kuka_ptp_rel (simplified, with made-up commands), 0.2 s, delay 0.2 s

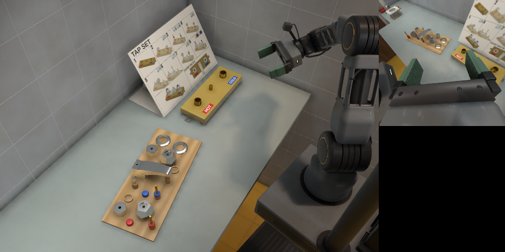R joints 47 18 115 65 86 43, 428 -146 1153, 50 79 -35, 85 -53 3, 94. Torso joints 573. Base. Camera -56 724 1938, 46 -47 -76, -71 -70 0

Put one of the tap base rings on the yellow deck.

PTP_REL {A1 0.10, A2 -0.13, A3 0.13, A4 -0.04, A5 0.08, A6 -0.08}
SET_base({forward 36.6, left 0.0, turn_left 0.00})
